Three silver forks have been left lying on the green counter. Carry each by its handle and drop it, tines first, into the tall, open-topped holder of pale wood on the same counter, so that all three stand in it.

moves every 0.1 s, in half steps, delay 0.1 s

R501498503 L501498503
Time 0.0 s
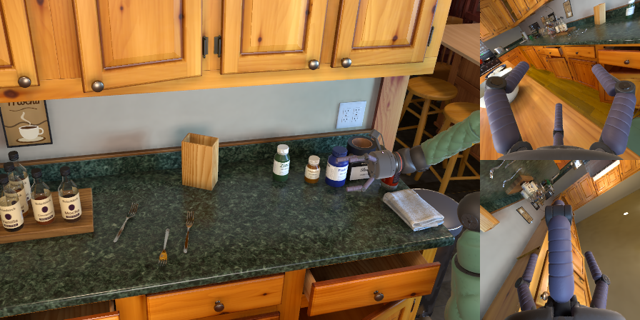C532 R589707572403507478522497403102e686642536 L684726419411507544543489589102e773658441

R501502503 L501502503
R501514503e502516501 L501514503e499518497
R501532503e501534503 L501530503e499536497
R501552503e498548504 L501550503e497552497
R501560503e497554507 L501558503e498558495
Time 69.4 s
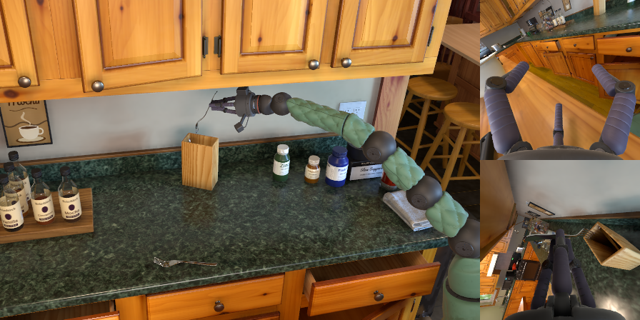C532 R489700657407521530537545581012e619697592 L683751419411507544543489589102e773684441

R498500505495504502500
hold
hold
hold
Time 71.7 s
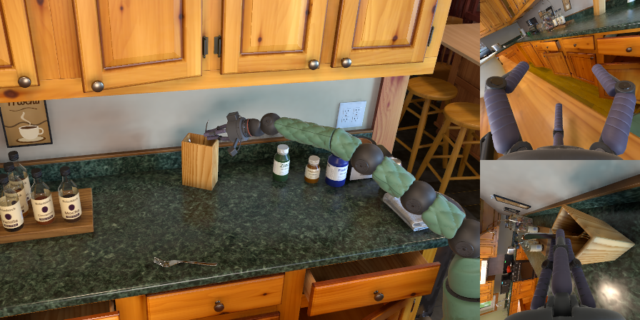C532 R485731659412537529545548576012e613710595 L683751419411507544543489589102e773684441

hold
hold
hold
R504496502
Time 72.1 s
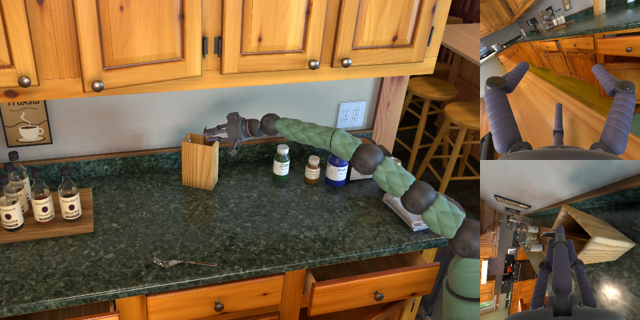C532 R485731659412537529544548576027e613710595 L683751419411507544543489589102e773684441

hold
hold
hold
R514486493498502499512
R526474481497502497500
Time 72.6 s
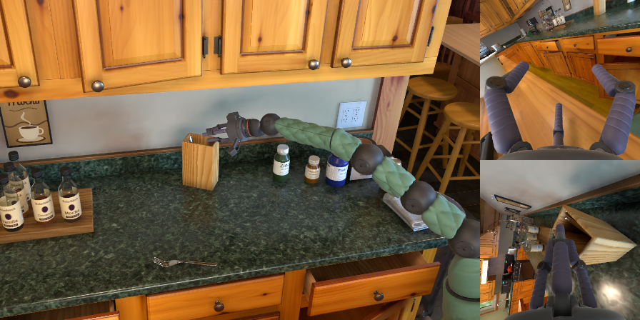C532 R485731659411537529544548576028e613710595 L683751419411507544543489589102e773684441

R542462451488506492500
R552460418477510487500
R550474386467512485500
R541490367464512483500
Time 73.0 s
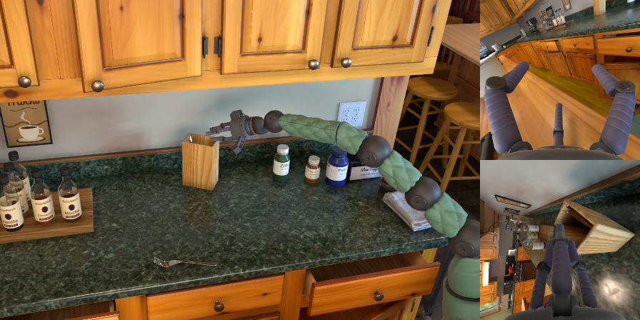C532 R489727654413541529548551572034e617699591 L683751419411507544543489589102e773684441

R527514358464512482500
R517528356468512483500
R509538355470512484500
R506542356472510485500
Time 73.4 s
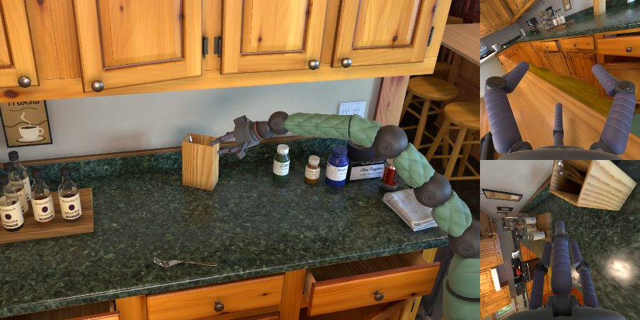C532 R494727632419553526557558558040e623686581 L683751419411507544543489589102e773684441

R501546358471510487500
R499550361473510488500
R497554362473510488500
R497560362475508487500
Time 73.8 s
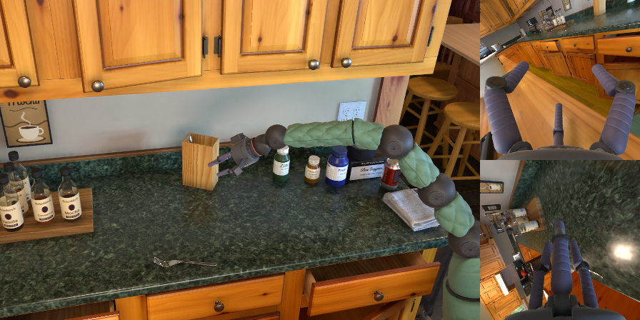C532 R494735609425563521565562545040e623682573 L683751419411507544543489589102e773683441

R494562363475508488500
R493564365475508488500
R492568367473510488500
R492572369472510485500
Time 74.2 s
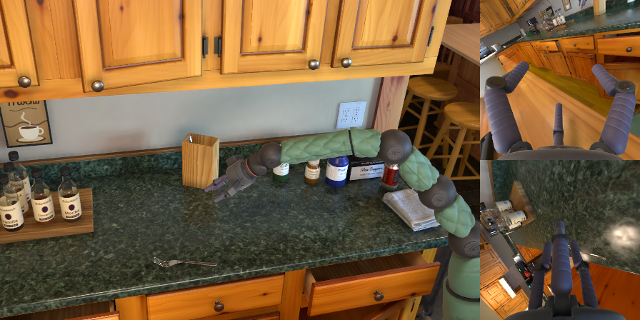C532 R493745587431570516571562533040e620683568 L683751419411507544543489589102e773683441

R490574372471510487500
R488580376469510486500
R489586385467510485500
R488586396467510485500
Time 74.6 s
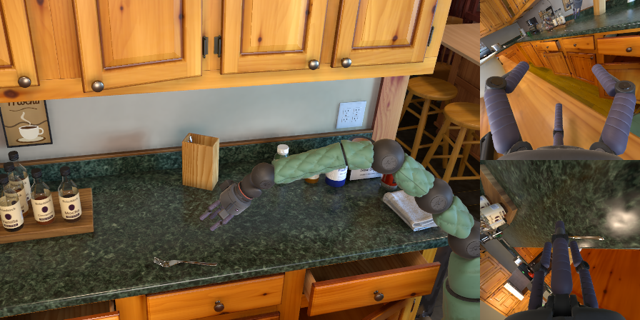C532 R491758566437577508577561519040e614689562 L683751419411507544543489589102e773683442

R490576421473510488500
R492558446482506492500
R495536472489504495500
R499518488
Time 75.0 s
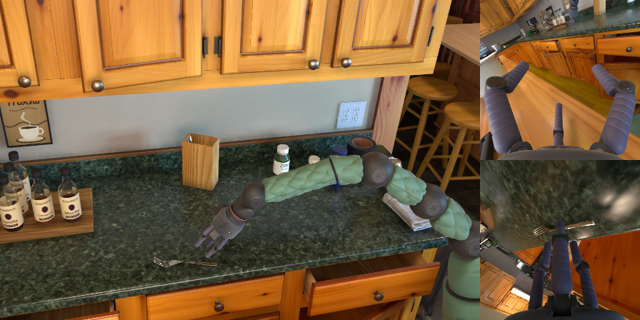C532 R489771552444583499582556506040e608697558 L683751419411507544543489589102e773683442

R502506496
hold
hold
hold
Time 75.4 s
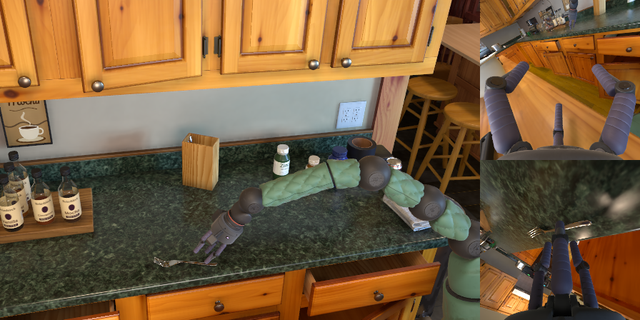C532 R488774550444583498583556504040e606699557 L684751419411507544543489589102e773683442

R490508498
R479520497
R477532496
R483532499499500502481
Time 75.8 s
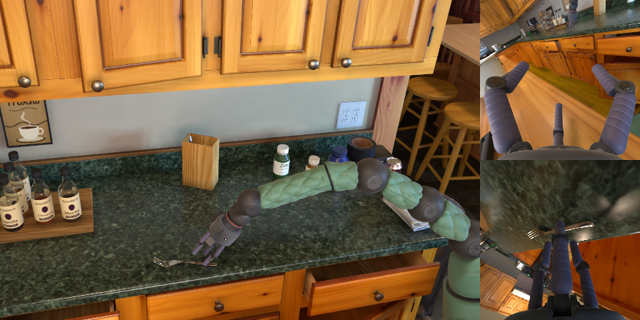C532 R486776550445583497583555504040e605701557 L684751419411507544543489589102e773683442

R491524500
R497514501
hold
R502504501500500500464
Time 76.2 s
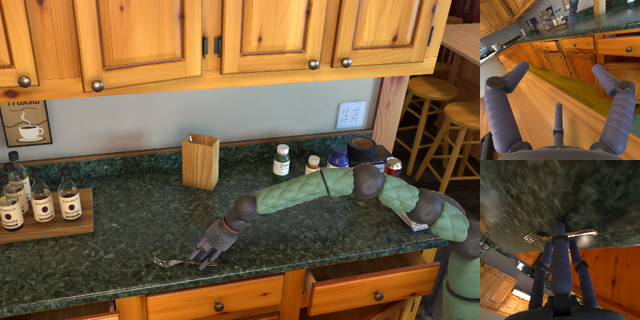C532 R484780550444583497583556504030e603705557 L684751419411507544543489589102e773683442

hold
hold
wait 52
R504484502503500499500
R504468506505498498500
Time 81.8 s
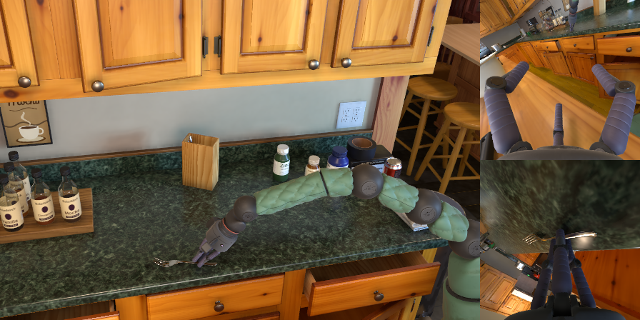C532 R484781550444583497583556504012e602705557 L683751419411507544543489589102e773683442

R506440516517494492500
R510420526530488487500
R513412534538484484500
R512414541543480482500
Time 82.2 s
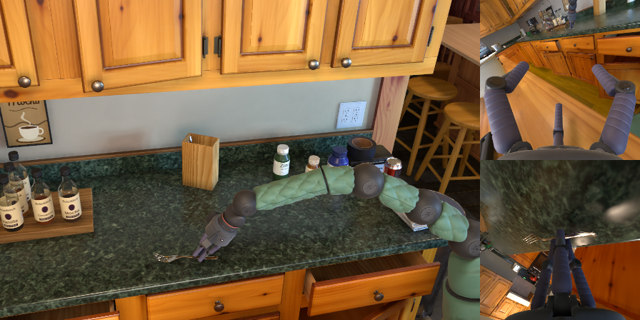C532 R485775552447585502584553510012e603704556 L683751419411507544543489589102e773683442

R512420547545480483500
R512422551547480484500
R513422554546480486500
R516422558546478486500
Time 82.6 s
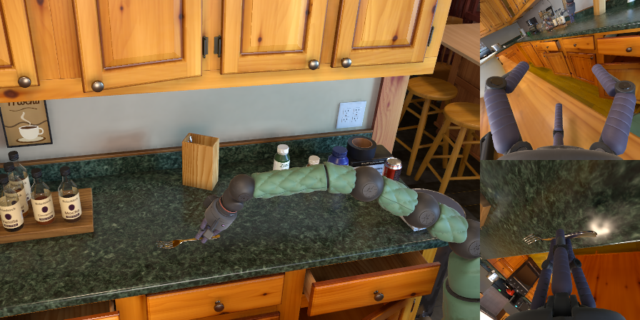C532 R486763557453587515586541528012e602706553 L683751419411507544543489589102e773683442

R516422562546478486500
R514424566546478486500
R512424569545480488500
R514426570547480488500
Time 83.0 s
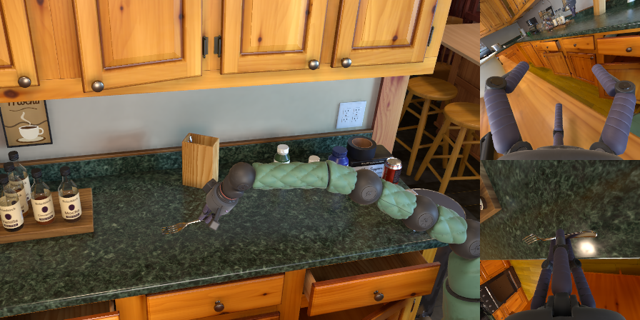C532 R488752566457585531584525548012e601707552 L683751419411507544543489589102e773683442

R514426575547480488500
R516426575547480488500
R515428577548480487500
R515430579548480487500
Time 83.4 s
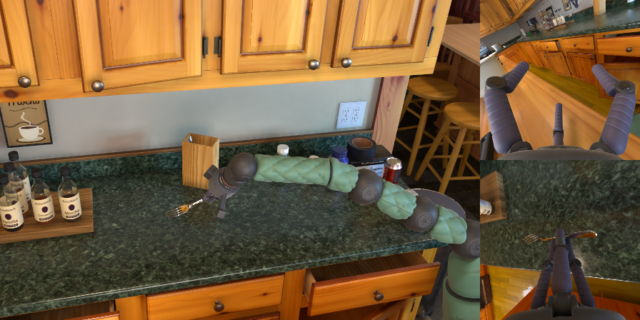C532 R489739579458576549578503562012e601706552 L683751419411507544543489589102e773683442

R514432581548480487500
R513430583545480488500
R513432583546480486500
R513434583546480486500
